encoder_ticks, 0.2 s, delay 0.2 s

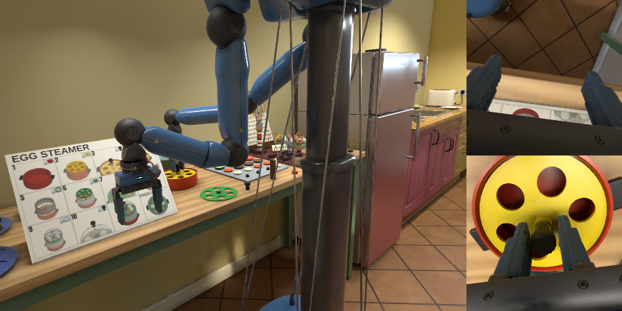R joints -43 44 44 0 -87 39, 515 188 80, 0 0 -100, -6 100 0, 33. L joints 82 -6 122 0 -115 -82, 121 513 107, 0 1 -100, 0 100 1, 94. Torso joints 809. Base. Camera -615 765 446, 76 -60 -25, -63 -78 -5
1560,2544,2544,2048,1059,2495,33,2982,1974,3432,2048,741,1113,94,809,0,0,2048

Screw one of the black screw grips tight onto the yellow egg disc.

1559,2544,2544,2045,1055,1922,33,2982,1974,3433,2048,741,1113,94,809,0,0,2048
